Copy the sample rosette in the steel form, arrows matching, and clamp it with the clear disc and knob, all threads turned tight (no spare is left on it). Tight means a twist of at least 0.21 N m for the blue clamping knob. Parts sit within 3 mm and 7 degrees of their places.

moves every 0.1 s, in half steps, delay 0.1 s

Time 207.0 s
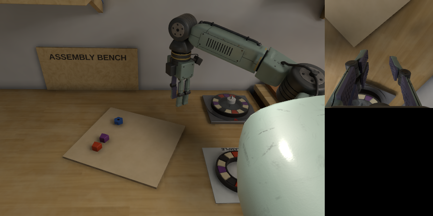C535 R512614428500600500447500585041e583573380

R377504466500490500500e408498513
R377504466501490502500e404500511
R378506468501492502500e399500504
R386510470501492502500e405506499
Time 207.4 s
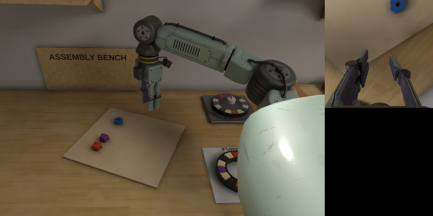C535 R489615422500600500442501581041e568573382

R398520471501492502500e413512497
R421530477501494502500e434514498
R456534489
R485526497500498500500
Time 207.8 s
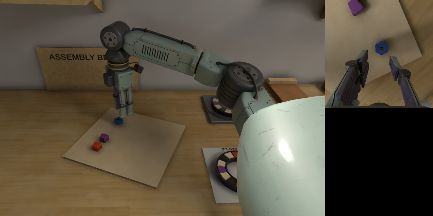C535 R468619417500600500438500578041e550575382

R497512499
hold
hold
hold
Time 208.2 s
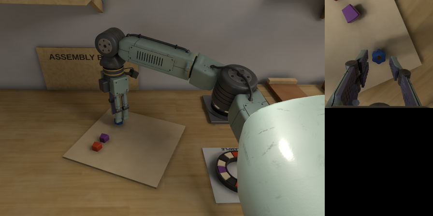C535 R466622416500600500437501578041e548577382

R500506500
R500512500
R500524500500498500500
R500528500
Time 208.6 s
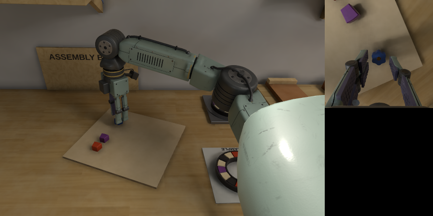C535 R466624416500600500437500578041e548577382

R502526499
R502518499
R500510500
hold
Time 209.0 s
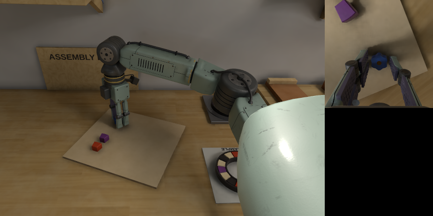C535 R466629416500600500436500577041e549580383

hold
hold
R500500500501500502481
hold
R500500500500500500500
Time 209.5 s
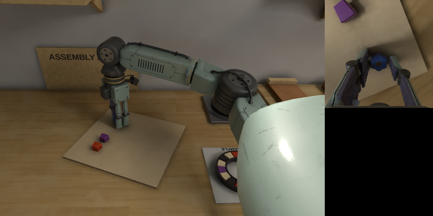C535 R466629416500600500436500577037e550580383

hold
hold
hold
R500492500
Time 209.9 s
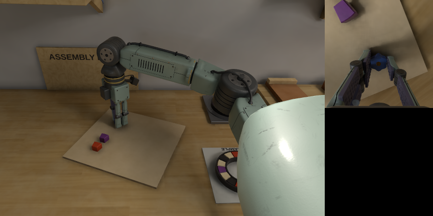C535 R466629416500600500436500577029e550580383

R500480500500498500490
R513464503500492500500
R534448510500484500500e525470496
R565450518500478500500e554472500
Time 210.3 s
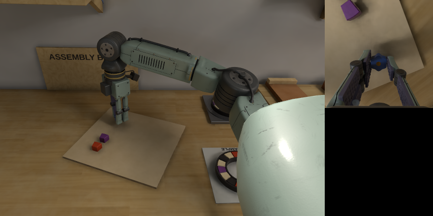C535 R468624416500600500433500575029e550579383

R596466525500472500500e584486502
R615486531500470500500e598500504
R623490534499468498500e599498497
R623488534497468499500e595500492
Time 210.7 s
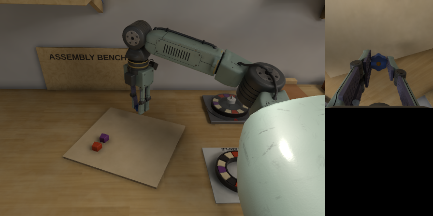C535 R491617423500600501418499558029e570575383

R619488531497468499500e588502489
R617490532499470498500e582504485
R623490534502468499500e584502480
R620488533500468500500e575506480
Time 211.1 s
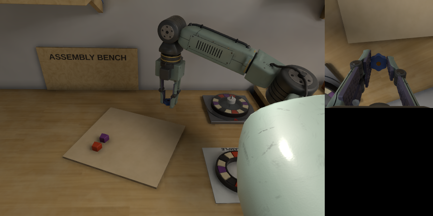C535 R513615428500600500409500541029e584575381

R620488533500468500500e570498475
R620490533499470498500e563482470
R622488532499468498500e558478468
R622486532500468500500e554488470
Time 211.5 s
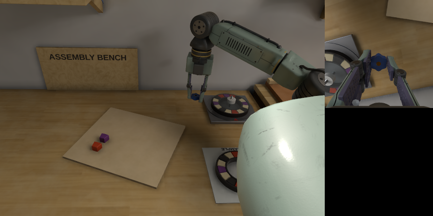C535 R537613435500600500402500519029e599575376

R618488534502468499500e547500474
R613492532502470499500e540504477
R602496529500472500500e533506481
R578504521500480500500
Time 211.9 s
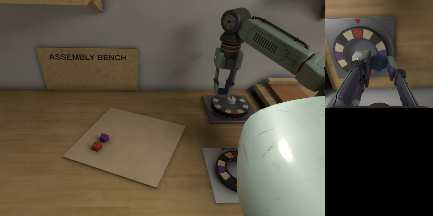C535 R561610441499600500400499498029e609574370

R552510514501486497500
R522512507
hold
R500502500500500500500
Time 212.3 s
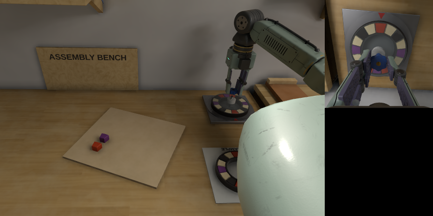C535 R571612444500600500401500489029e613575368

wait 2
R500502500
R502506499
R502510499
R500510500
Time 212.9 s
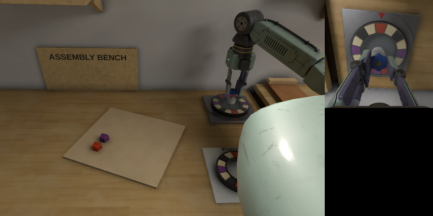C535 R571613444500600500401500489029e613576368

R500512500
R500512500
R500512500
R500510500
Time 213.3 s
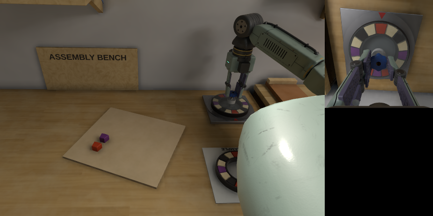C535 R571615444500600500401500489029e614578368

R500510500
hold
hold
R500504500500548500500e501492497
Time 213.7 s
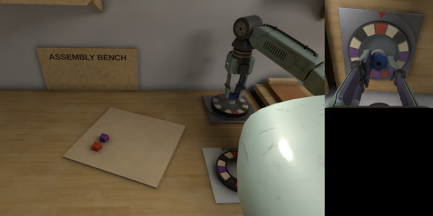C535 R571616444500600500401500489029e614578368

R500504500500596500500
R503504501500624500500e502488495
R503504501500624500500
R502504499500626500500e502486495
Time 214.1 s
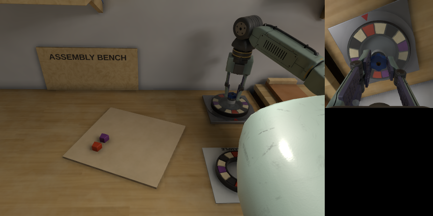C535 R570616444500600500414500550029e614576367

R502504499500624500500
R502504499500626500500e500486496
R502504499498626501500
R502504499498626501500e499484494
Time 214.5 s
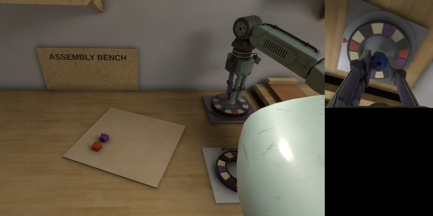C535 R570617444500600500472500596029e614574367

R502504499500626500500
R502504499499624498500e499482494
R502504499497624499500
R502504499498624501500e497480495
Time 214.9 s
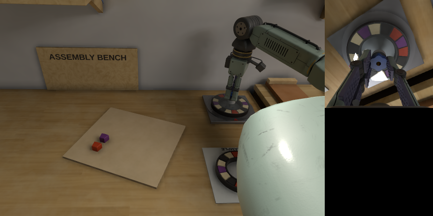C535 R571617444500600500556500583029e613571366

R502504499500626500500
R501504497500626500500e496478493
R501504497498624501500
R502504499498626501500
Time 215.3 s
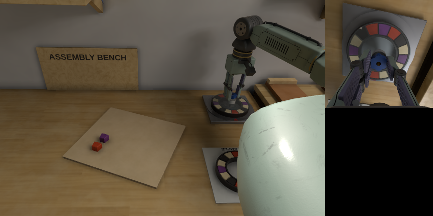C535 R571617444500600501599500510029e613567365

R502504499498626501500e499500503
R500504500498626501500
R500504500498624501500
R500504500500624500500e501504502
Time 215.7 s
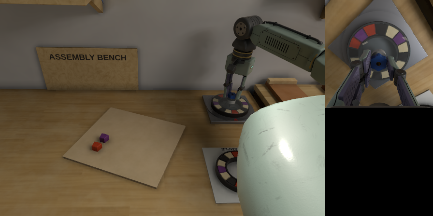C535 R571617444500600500571500430029e613566364

R500504500500622500500
R500504500500624500500
R500504500500616500500e501504502
R503504501500578500500
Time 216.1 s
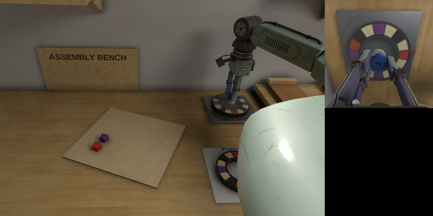C535 R571617444500600500482500402029e613566364

R503504501498532501500
hold
hold
R500500500500500500500
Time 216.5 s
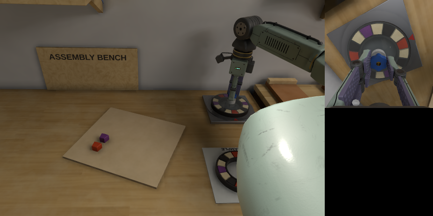C535 R571617444500600500460500409029e613566364

hold
hold
hold
R501500502500500500510
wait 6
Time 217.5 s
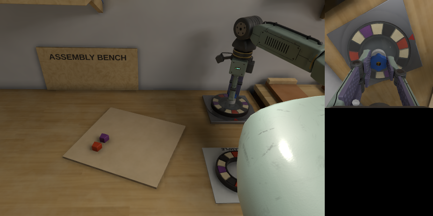C535 R571617444500600500460500409029e613566364

hold
R499500498500496500500
R500502500500460500500
R503504501500414500500e503514505
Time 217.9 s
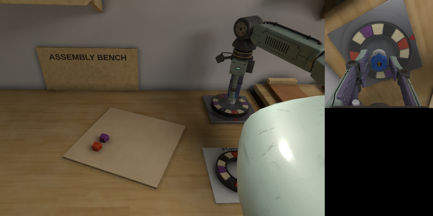C535 R571617444500600500460500408039e613566364

R503504501500384500500
R500500500500380500500e503516505
R500500500500378500500
R500498500500378500500e502514504
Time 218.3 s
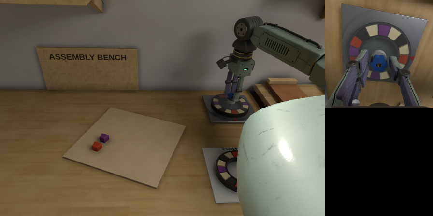C535 R571617444499600500530500405039e614570365

R500500500500376500500
R500500500502374499500e502514504
R500502500502376499500
R500500500500378500500e500512504
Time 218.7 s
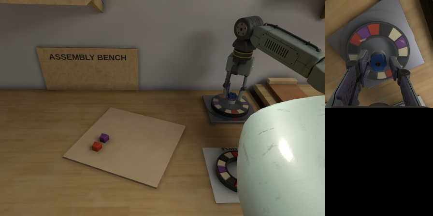C535 R571617444500600500592500462039e614573366

R500500500500376500500
R500500500500378500500e500510504
R500502500500378500500
R500500500500376500500e499508503
